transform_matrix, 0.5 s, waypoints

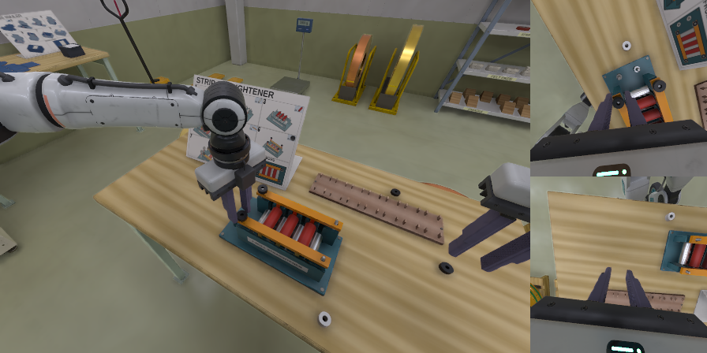R 329 -330 178, 0 1 -100, 46 89 1, 35. L 419 95 117, -1 1 -100, 77 -63 -1, 30. Base. Camera 150 8 518, 70 7 -72, 10 -100 0
right matrix: -0.889 0.459 -0.001 0.329 0.459 0.888 0.008 -0.330 0.004 0.007 -1.000 0.178; gripper: 0.035
left matrix: 0.633 0.774 -0.008 0.419 0.774 -0.633 0.005 0.095 -0.001 -0.009 -1.000 0.117; gripper: 0.030
base: 0.000 0.000 0.000

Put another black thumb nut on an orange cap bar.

right matrix: -0.888 0.459 -0.001 0.329 0.459 0.888 0.009 -0.330 0.005 0.007 -1.000 0.177
left matrix: 0.607 0.795 -0.004 0.399 0.795 -0.607 0.004 0.078 0.001 -0.006 -1.000 0.116
